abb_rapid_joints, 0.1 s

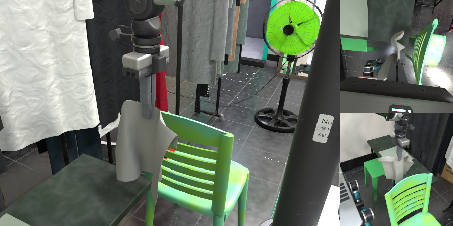R joints -50 38 38 90 -26 61 8, 150 525 885, 0 0 -100, 100 -5 0, 3. Torso joints 104. Camera -412 155 1232, 78 43 -46, 48 -88 1
MoveAbsJ [-49.8,38.4,38.2,89.8,-26.1,60.7,7.9], vmax, fine, tool0;
g_MoveTo 2.5;
Set_torso [104.1];

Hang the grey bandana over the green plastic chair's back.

MoveAbsJ [-48.2,37.6,39.1,90.6,-26.3,61.3,4.3], vmax, fine, tool0;
g_MoveTo 0.0;
